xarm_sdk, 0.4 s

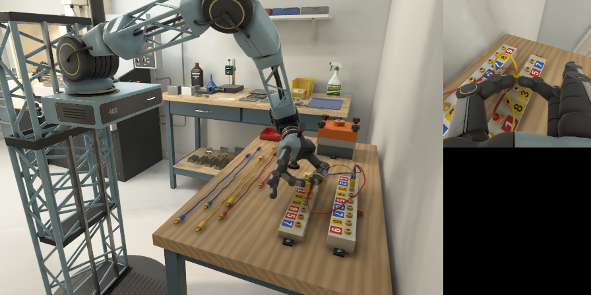R 742 21 965, 36 -81 -47, -92 -38 -5, 4, tips 0 -16 159, 30 102 174, 0 11 162, -30 92 177. Base. Camera 775 -762 1350, -32 88 -35, 94 34 0
arm.set_servo_cartesian([742.3, 21.3, 965.0, -173.4, -62.0, -73.4])
arm.set_gripper_position(24)
arm.move_thumb(0.0, -16.3, 159.5)
arm.move_index(30.3, 102.1, 174.0)
arm.move_middle(0.0, 11.3, 161.7)
arm.move_ring(-30.3, 91.9, 177.3)
base.move(0.0, 0.0, 0.0)

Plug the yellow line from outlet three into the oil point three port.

arm.set_servo_cartesian([742.9, 19.7, 968.7, -173.6, -62.1, -73.4])
arm.set_gripper_position(0)
arm.move_thumb(0.0, -6.2, 152.4)
arm.move_index(30.3, 105.8, 171.6)
arm.move_middle(0.0, -5.6, 151.6)
arm.move_ring(-30.3, 92.6, 177.3)
